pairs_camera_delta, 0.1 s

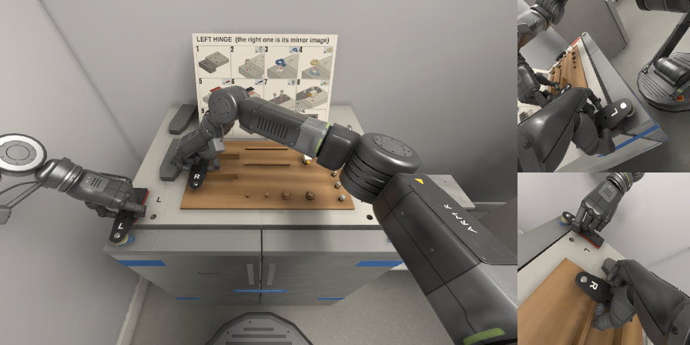R -164 -4 575, 0 65 76, -100 0 0, 30, tips 16 16 107, 16 78 108, 6 44 74, -10 41 66, -21 39 59. L -319 107 507, 0 64 77, -100 0 0, 25, tips 16 -20 107, 17 -75 108, 7 -45 62, -10 -43 56, -22 -42 51. Base. Head 0 43. Camera 464, 0 -65 -76

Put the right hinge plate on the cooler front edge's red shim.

R: position x=+0 y=+0 z=+0 grip=+1 thumb thumb_x=+0 thumb_y=-1 thumb_z=+1 index index_x=-1 index_y=+1 index_z=+0 middle middle_x=+0 middle_y=+0 middle_z=+0 ring ring_x=+0 ring_y=+0 ring_z=+0 little little_x=+0 little_y=+0 little_z=+0 | L: position x=+0 y=+2 z=+2 grip=-15 thumb thumb_x=+0 thumb_y=-9 thumb_z=-3 index index_x=+1 index_y=+10 index_z=-3 middle middle_x=+0 middle_y=+0 middle_z=+0 ring ring_x=+0 ring_y=+0 ring_z=+0 little little_x=+0 little_y=+0 little_z=+0 | base forward=+0 left=+0 turn_left=+0.0
